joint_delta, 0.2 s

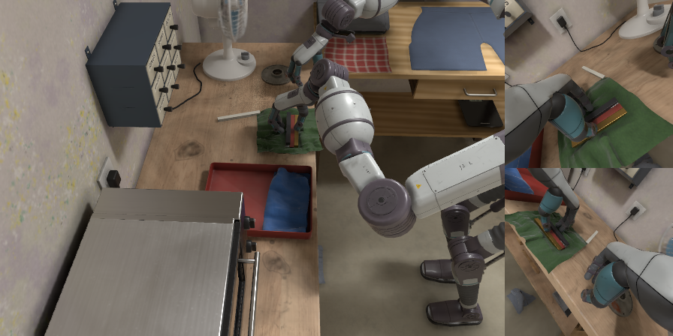R joints 80 73 -64 115 64 -50 20, 669 -337 876, 0 -1 -100, 91 42 -1, 24, tips 21 36 153, 30 80 155, 6 81 154. L joints 87 18 -74 102 27 -89 70, 720 -119 853, 0 0 -100, -100 6 0, 30, tips 22 -32 153, 30 -83 155, 5 -81 155. Torso joints 435. Base. Camera 700 984 1855, 9 -67 -74, -100 -9 -4

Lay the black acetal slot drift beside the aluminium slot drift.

R500500500500500500500501t500499501i500500500m500500500 L500500500500500500500496t499497500i500501500m500500500 B500500500
